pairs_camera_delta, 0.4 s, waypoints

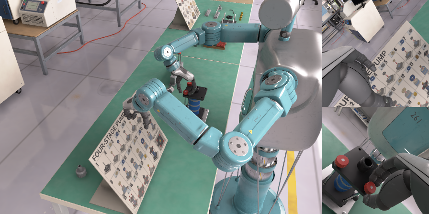R 117 -77 1386, 0 80 60, 97 14 -19, 30, tips 15 24 124, 24 70 125, 6 69 125. L -85 51 1031, 8 71 69, 79 38 -48, 44, tips 15 -6 124, 15 -87 125, 6 -44 74. Base. Camera 1783, 0 -79 -62

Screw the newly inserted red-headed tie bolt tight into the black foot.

R: position x=-1 y=+3 z=+2 rotation rx=+1.0 ry=-12.6 rz=-9.2 grip=-1 thumb thumb_x=+0 thumb_y=+0 thumb_z=+0 index index_x=+0 index_y=+0 index_z=+0 middle middle_x=+0 middle_y=+0 middle_z=+0 | L: position x=+0 y=+0 z=+0 rotation rx=+0.1 ry=+0.0 rz=+0.0 grip=-1 thumb thumb_x=+0 thumb_y=+0 thumb_z=+0 index index_x=+0 index_y=+0 index_z=+0 middle middle_x=+0 middle_y=+0 middle_z=+0 | base forward=+0 left=+0 turn_left=+0.0
